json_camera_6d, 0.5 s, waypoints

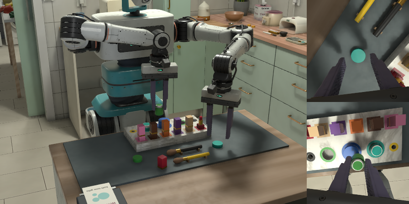R 22 17 1490, 0 92 38, -99 4 -10, 30. L 233 111 1406, 0 92 38, -92 -15 37, 56. Base. Camera 698, -1 -93 -38
{"right": {"position": [0.022, 0.017, 1.490], "rotation": [0.112, 0.379, -0.919, -0.994, 0.042, -0.104], "gripper": 0.030}, "left": {"position": [0.233, 0.111, 1.406], "rotation": [-0.396, 0.349, -0.849, -0.918, -0.150, 0.367], "gripper": 0.056}, "base": [0.000, 0.000, 0.000]}

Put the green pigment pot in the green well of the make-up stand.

{"right": {"position": [0.104, 0.032, 1.524], "rotation": [0.114, 0.377, -0.919, -0.994, 0.049, -0.103], "gripper": 0.021}, "left": {"position": [0.233, 0.119, 1.409], "rotation": [-0.394, 0.348, -0.851, -0.919, -0.146, 0.366], "gripper": 0.056}, "base": [0.000, 0.000, 0.000]}
